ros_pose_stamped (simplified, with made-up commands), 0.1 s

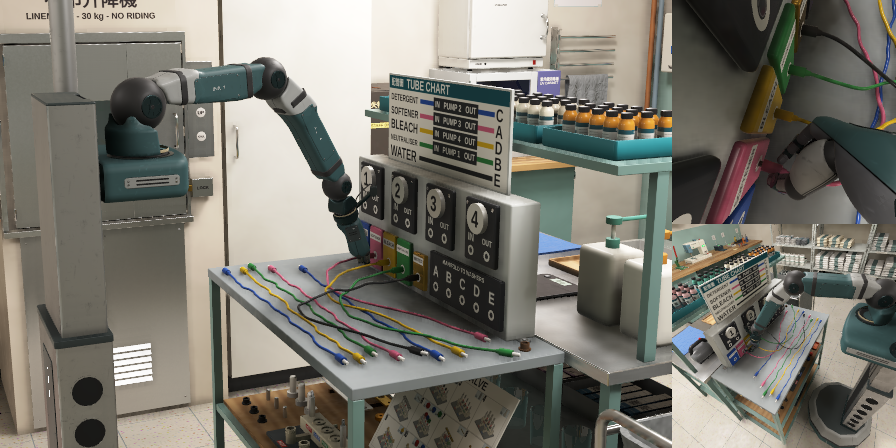R 699 226 54, 49 63 -60, -9 -65 -76, 8, tips 15 31 124, 15 64 125, 7 45 62. Camera -388 -2023 707, 40 89 -22, 91 -41 0
pose: {position: {x: 0.6986, y: 0.2259, z: 0.0542}, orientation: {x: -0.882, y: 0.147, z: -0.215, w: 0.392}}
gripper: {position: 0.0080}
thumb: {thumb_x: 0.0153, thumb_y: 0.0312, thumb_z: 0.1240}
index: {index_x: 0.0153, index_y: 0.0637, index_z: 0.1254}
middle: {middle_x: 0.0065, middle_y: 0.0449, middle_z: 0.0625}

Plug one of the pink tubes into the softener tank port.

pose: {position: {x: 0.6893, y: 0.2270, z: 0.0534}, orientation: {x: -0.875, y: 0.116, z: -0.238, w: 0.405}}
gripper: {position: 0.0095}
thumb: {thumb_x: 0.0153, thumb_y: 0.0293, thumb_z: 0.1240}
index: {index_x: 0.0152, index_y: 0.0641, index_z: 0.1254}
middle: {middle_x: 0.0065, middle_y: 0.0439, middle_z: 0.0665}
